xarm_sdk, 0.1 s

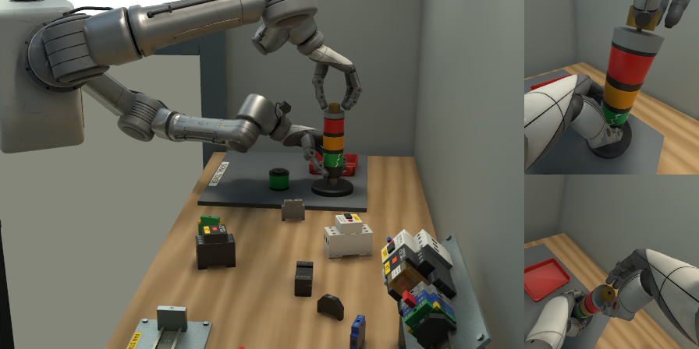R 729 -72 233, 0 1 -100, 95 -31 -1, 35, tips 14 25 134, 25 76 136, 7 76 135, -11 77 132. L 727 -72 67, 23 -66 -72, -94 -33 0, 41, tips 14 -23 134, 25 -79 135, 7 -81 135, -11 -74 131. Base. Camera -206 -1614 656, 41 85 -32, 90 -44 -1
right.set_servo_cartesian([728.6, -72.4, 232.8, -179.7, -0.8, 72.0])
right.set_gripper_position(286)
right.move_thumb(14.4, 25.1, 134.0)
right.move_index(25.0, 76.3, 135.8)
right.move_middle(6.6, 76.0, 135.4)
right.move_ring(-11.0, 76.8, 131.7)
left.set_servo_cartesian([727.0, -72.0, 67.0, -179.9, -44.2, -70.6])
left.set_gripper_position(335)
left.move_thumb(14.1, -23.2, 133.7)
left.move_index(25.1, -79.0, 135.4)
left.move_middle(6.6, -81.4, 135.3)
left.move_ring(-11.0, -73.8, 131.3)
base.move(0.0, 0.0, 0.0)

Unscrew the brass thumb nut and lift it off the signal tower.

right.set_servo_cartesian([729.2, -71.7, 232.6, -180.1, -0.2, 46.5])
right.set_gripper_position(291)
right.move_thumb(14.5, 24.8, 134.7)
right.move_index(25.0, 76.2, 135.8)
left.set_servo_cartesian([726.6, -71.8, 60.7, -180.0, -44.0, -70.4])
left.set_gripper_position(215)
left.move_thumb(18.1, -61.3, 120.7)
left.move_index(22.4, -52.5, 127.3)
left.move_middle(6.5, -66.2, 131.1)
left.move_ring(-11.1, -74.2, 131.3)
base.move(0.0, -0.1, 0.0)
